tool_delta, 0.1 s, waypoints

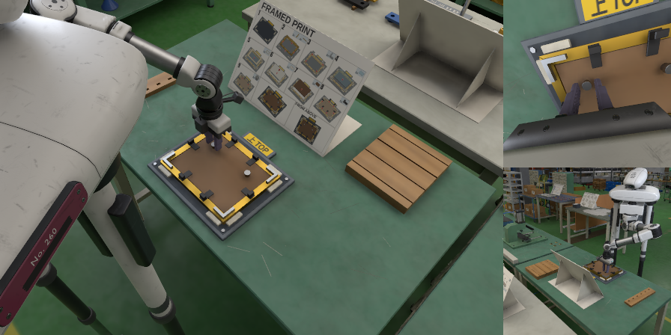R -101 882 760, 1 100 -1, 69 -1 -72, 28. Base. Camera 931, 1 80 61, 100 -1 0

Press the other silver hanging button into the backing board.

R486501440501500499542 B500500500
